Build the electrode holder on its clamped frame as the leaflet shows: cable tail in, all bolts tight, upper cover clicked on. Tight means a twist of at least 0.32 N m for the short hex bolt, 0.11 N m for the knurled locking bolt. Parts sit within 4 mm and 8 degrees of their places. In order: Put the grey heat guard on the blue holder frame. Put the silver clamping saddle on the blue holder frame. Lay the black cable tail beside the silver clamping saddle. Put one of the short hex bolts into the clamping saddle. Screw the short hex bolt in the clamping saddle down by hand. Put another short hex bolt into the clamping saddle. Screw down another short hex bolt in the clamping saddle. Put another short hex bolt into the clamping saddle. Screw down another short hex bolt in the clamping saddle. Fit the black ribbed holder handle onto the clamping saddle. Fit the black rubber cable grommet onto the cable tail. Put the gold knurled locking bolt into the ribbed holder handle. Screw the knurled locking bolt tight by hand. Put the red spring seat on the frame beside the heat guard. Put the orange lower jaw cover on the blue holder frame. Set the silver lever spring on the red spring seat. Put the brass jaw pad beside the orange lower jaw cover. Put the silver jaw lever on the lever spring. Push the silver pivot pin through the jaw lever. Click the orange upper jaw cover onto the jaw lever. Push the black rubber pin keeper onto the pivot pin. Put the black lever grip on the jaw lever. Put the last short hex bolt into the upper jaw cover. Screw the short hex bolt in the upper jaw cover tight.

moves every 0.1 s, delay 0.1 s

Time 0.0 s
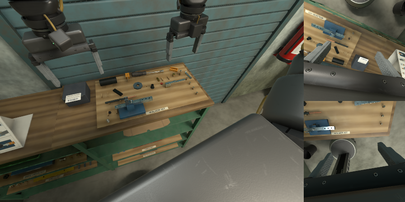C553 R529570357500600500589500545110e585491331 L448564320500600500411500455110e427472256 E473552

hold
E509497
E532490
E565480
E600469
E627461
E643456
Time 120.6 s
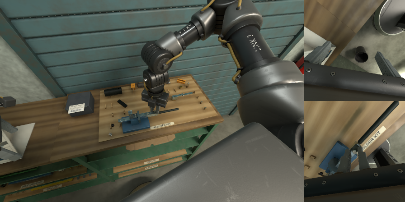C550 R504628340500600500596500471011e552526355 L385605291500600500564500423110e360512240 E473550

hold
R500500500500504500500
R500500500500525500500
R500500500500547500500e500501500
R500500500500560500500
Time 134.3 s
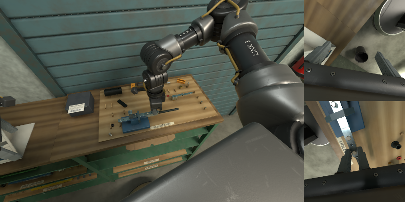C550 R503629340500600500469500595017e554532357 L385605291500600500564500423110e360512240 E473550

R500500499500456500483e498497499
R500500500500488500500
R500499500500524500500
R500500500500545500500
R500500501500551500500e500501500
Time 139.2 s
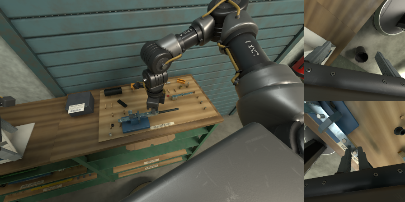C550 R503629340500600500513500599017e555533357 L385605291500600500564500423110e360512239 E473550

R500500499500449500500
R500500499500449500500
R501500499500455500483
R500500500500488500500
R500500500500524500500e500499500
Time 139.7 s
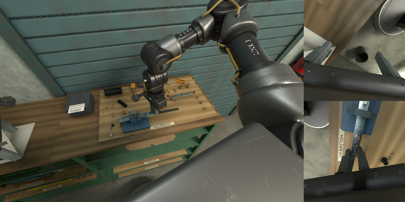C550 R503629340500600500437500578010e554532357 L385605291500600500564500423110e360512240 E473550

R499500501500546500500
R500500501500551500500
R500499501500552500500
R500499501500547500510e500501500
R500499500500532500508
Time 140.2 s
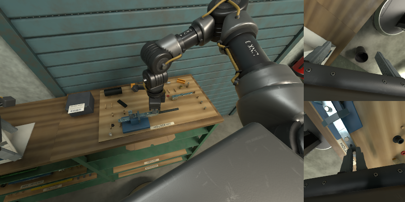C550 R503629340500600500509500600009e555533357 L385605291500600500564500423110e360512239 E473550

R500499500500511500500
R500499499500484500500
R500500499500462500500
R500500499500451500500e498496499
R500500499500449500500
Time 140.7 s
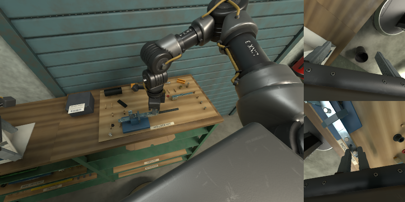C550 R503629340500600500496500600017e554533358 L385606291500600500564500423110e360512240 E473550

R500500499500448500500
R500500499500456500483
R501500500500489500500
R500500500500524500500e500499500
R500500501500545500500
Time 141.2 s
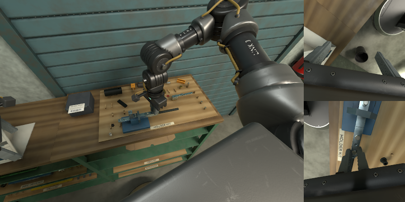C550 R503629340500600500444500583010e554532357 L385605291500600500564500423110e360512240 E473550

R500500501500551500500
R500500501500552500500e500503500
R500500501500547500500
R500500500500531500500
hold
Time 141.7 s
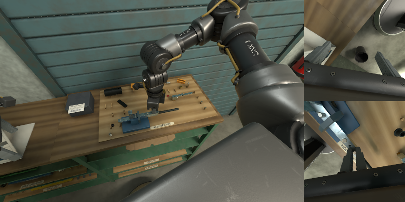C550 R503629340500600500526500597009e554533358 L385605291500600500564500423110e360512240 E473550

hold
R500500499500500500500
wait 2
R500500499500500500510
R500500499500498500508
R500500499500481500500
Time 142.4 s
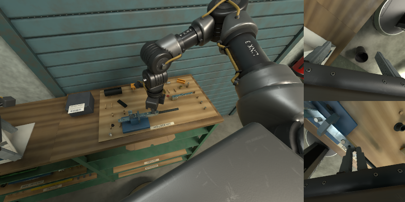C550 R503629340500600500528500596018e554533357 L385605291500600500564500423110e360512239 E473550

R500500500500463500500e499496499
R500500500500451500500
R500500499500449500500
R500500498500449500500
R501500499500455500483e499496499
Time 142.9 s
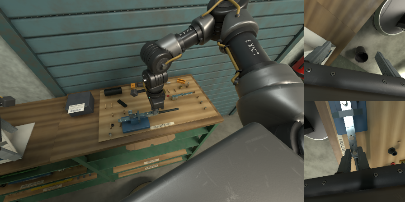C550 R503629340500600500461500592017e554532357 L385605291500600500564500423110e360512240 E473550

R501500500500488500500
R500499500500524500500
R499499501500546500500
R499499501500551500500
R499499501500551500500e499501500
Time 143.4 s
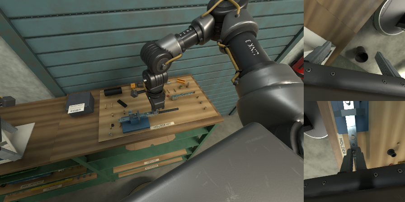C550 R503629340500600500474500597009e554532357 L385605291500600500564500423110e360512239 E473550

R500499501500548500510
R500499500500532500508
R500499500500511500500
R500499499500483500500
R500500499500462500500
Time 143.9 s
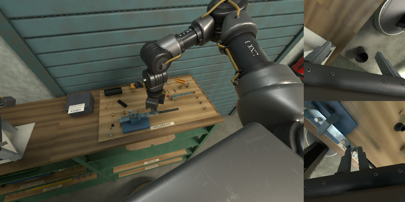C550 R503629340501600500526500597017e554533357 L385605291500600500564500423110e360512240 E473550

R500500499500451500500e498496499
R500500499500449500500
R500500499500449500500
R500500499500455500483
R501500500500488500500e501498500
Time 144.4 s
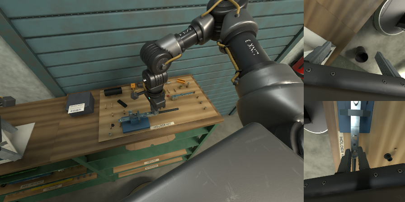C550 R503629340500600500446500584017e554532357 L385605291500600500564500423110e360512240 E473550

R500500500500524500500
R500500501500546500500
R500500501500551500500e500501500
R500500501500551500500
R500500501501548500510
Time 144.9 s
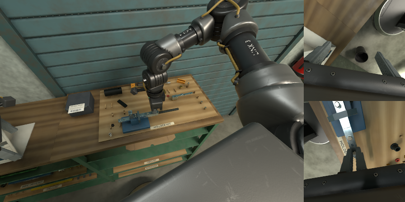C550 R503629340500600500491500600009e554532357 L385605291500600500564500423110e360512239 E473550

R501500500500532500508
R500500500500512500500
R500500499500484500500
R500500499500462500500e498496499
R500500499500451500500
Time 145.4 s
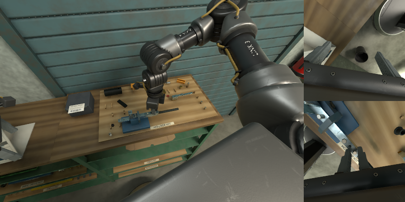C550 R503629340501600500513500599017e554533358 L385605291500600500564500423110e360512240 E473550

R500499499500449500500
R500499499500449500500
R501500499500456500483e499496499
R501500500500488500500
R500500500500524500500
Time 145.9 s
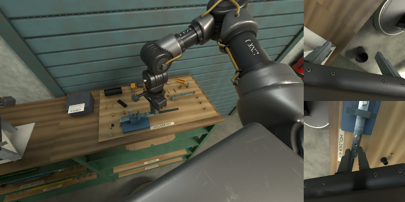C550 R503629340500600500437500578011e554532357 L385605291500600500564500423110e360512239 E473550

R499500501500546500500
R499500501500550500500
R499500501500551500500e502501501
R500500501500547500510
R500500500500532500508
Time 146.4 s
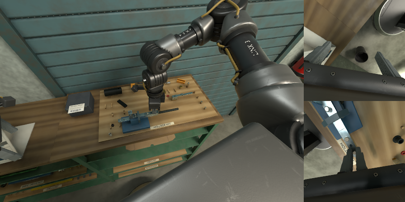C550 R503629340501600500517500599009e554533357 L385605291500600500564500423110e360512240 E473550

R500499500500511500500
R500499499500484500500
R500500499500462500500
R500500499500451500500e498496499
R500500499500449500500
